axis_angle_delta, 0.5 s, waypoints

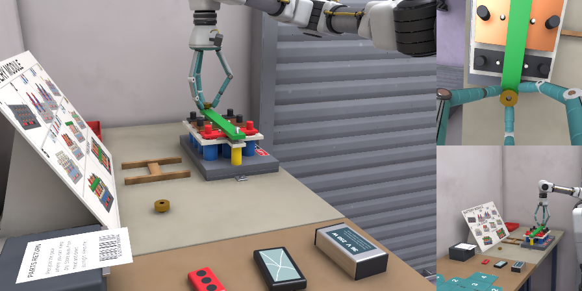R 413 -548 111, 0 0 -100, 91 -42 0, 30, tips 0 -19 197, 21 10 199, -19 11 199. Base. Camera 709 389 320, -31 -90 -31, -94 33 -1

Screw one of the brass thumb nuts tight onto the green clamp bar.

position: 0.0 -0.1 0.0; rotation: 0.00 0.01 1.00 72.5; gripper: 3.3; thumb: 0.0 -0.4 0.2; index: 0.0 0.0 0.0; middle: -0.1 0.1 0.0
base: 0.0 0.0 0.0
